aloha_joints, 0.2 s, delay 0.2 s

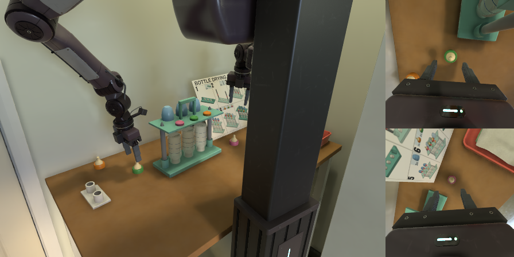R joints -16 -4 13 114 -8 -90 44, 389 -291 211, 13 -3 -99, -76 -64 -8, 53. L joints 62 38 -116 82 -37 -11 53, 408 186 76, 3 -14 -99, -97 -22 0, 62. Torso joints 944. Base. Camera -421 394 556, 79 -45 -41, -50 -87 -1
[1.079, 0.663, -2.024, 1.423, -0.642, -0.196, 0.934, 0.57, -0.276, -0.073, 0.235, 1.989, -0.135, -1.563, 0.765, 0.49, 0.944, 0.000, 0.000, 0.000]

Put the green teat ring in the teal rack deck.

[1.027, 0.592, -2.062, 1.312, -0.570, -0.176, 0.923, 0.52, -0.277, -0.073, 0.235, 1.987, -0.135, -1.561, 0.766, 0.49, 0.945, 0.000, 0.000, 0.000]
